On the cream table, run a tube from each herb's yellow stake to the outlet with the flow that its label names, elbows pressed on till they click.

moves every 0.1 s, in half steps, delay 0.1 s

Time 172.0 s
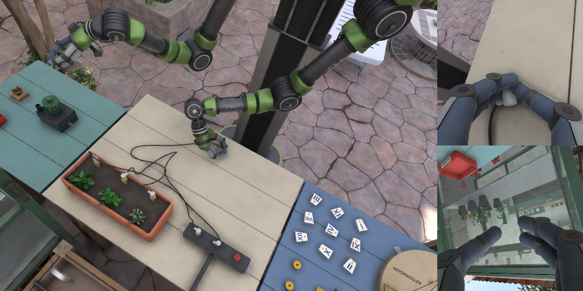C557 R392668426429545446554485417020t500481645i512518646m488518646e504688477 L539746404570571502468534412000t500509643i512501643m488486647e590685431

L516412452499476539500t500499500i500496502m500511497
L526404422496468556500t500498499i500497501m500511496
L536408388493460565500t500495498i500500501m500512495
L541416362490458568500t500491496i500502499m500512495
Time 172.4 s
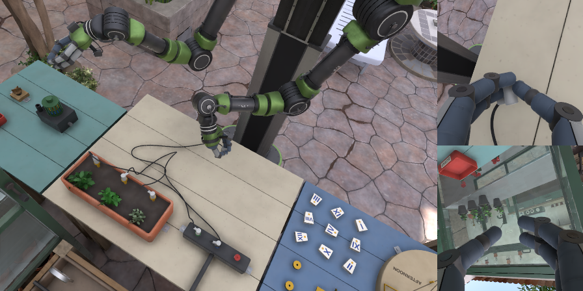C557 R392668426429545446554485417020t500481645i512518646m488518646e504688477 L542730391544589511476523406001t500511644i512498644m488487647e601690429

L544430348487460565500t500489496i500504499m500513495
L544442339484462561500t500488495i500504498m500514494
L542454334481464558500t500487494i500505497m500516493
L541464331478464556500t500488495i500504498
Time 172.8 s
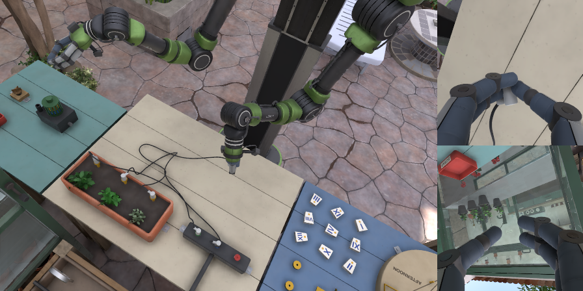C557 R392668426429545446554485417020t500481645i512518646m488518646e504688477 L546722368512599510489511401000t500510644i512500643m488487647e611692425

L539474330475464552500i500504498m500518493
L537482329473464551500
L533490329469464552500
L528498330466464552500
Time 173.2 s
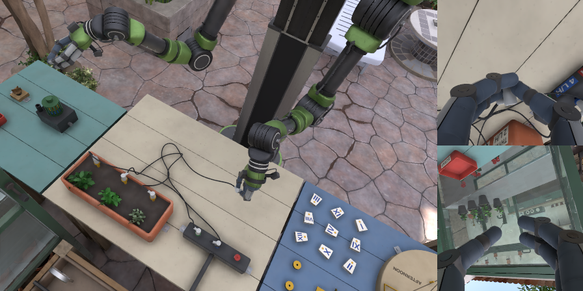C557 R392668426429545446554485417020t500481645i512518646m488518646e504688477 L551719340482598496508498400000t500509644i512501643m488487648e615692420

L521506331462462553500
L515516334457458553500
L505528347453456553500
L493536366449458551500
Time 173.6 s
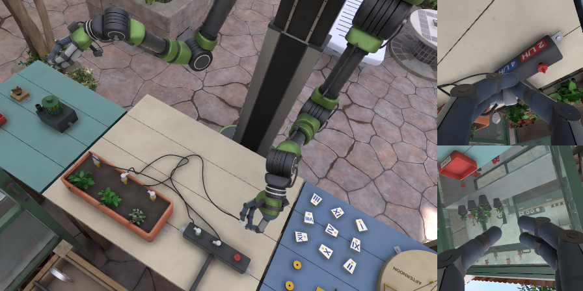C557 R392668426429545446554485417020t500481645i512518646m488518646e504688477 L554720312459586469534482407000t500509644i512501643m488487648e617692417

L484536404459468540500
L480528440470480526500
L483518472
Lt500491496i500502499m500517492
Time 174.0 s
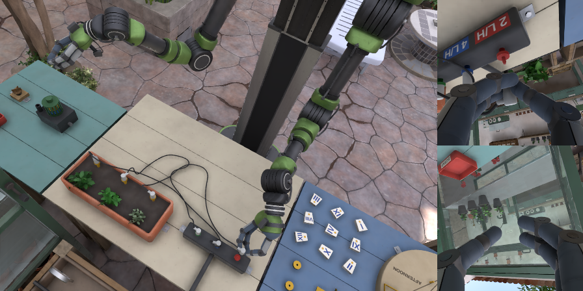C557 R392668426429545446554485417020t500481645i512518646m488518646e504688477 L551725298452570448550473418000t500509644i512501643m488487648e616691415

Lt500496499i500498501m500513495
Lt500498500i500497502m500512496
hold
Lt500496499m500511496
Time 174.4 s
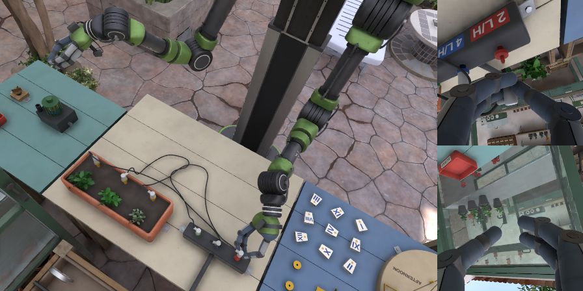C557 R392668426429545446554485417020t500481645i512518646m488518646e504688477 L550725298452569447551473418001t500511645i512499644m488488648e616691415

Lt500495498
L502504501
L504514502502498501500
L505522503
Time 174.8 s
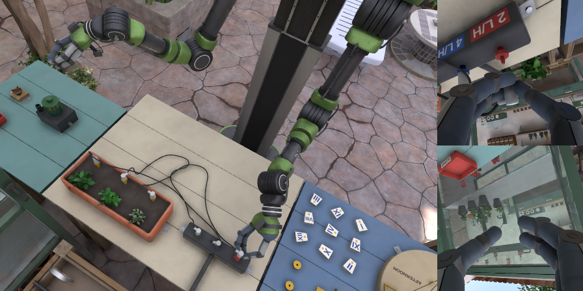C557 R392668426429545446554485417020t500481645i512518646m488518646e504688477 L550726298452569447551473418001t500511645i512498644m488488648e616691415

L505528503
L504528502
L502524501
L502518501
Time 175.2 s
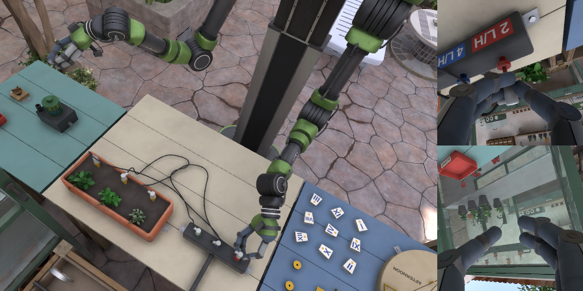C557 R392668426429545446554485417020t500481645i512518646m488518646e504688477 L551731298452570447552473419001t500511645i512498644m488488648e616691415

L502514501
L502510501
L502510501
L502508501
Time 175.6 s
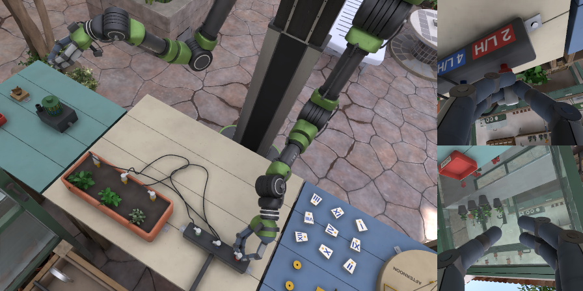C557 R392668426429545446554485417020t500481645i512518646m488518646e504688477 L551733298452570447552473419001t500511645i512498644m488488648e616691414

hold
Lt500494498i500501500
hold
Lt500493497i500502499m500510496
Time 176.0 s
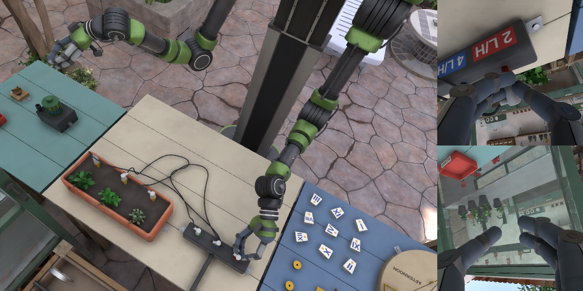C557 R392668426429545446554485417020t500481645i512518646m488518646e504688477 L551733298452570447552473419000t500510645i512498645m488489647e616691414

Lt500491496i500503498m500512495
L504498502t500489495i500505497m500514494
L504482502t500488494i500505497m500515493
L505466503503500499500t500487494i500506497m500517493
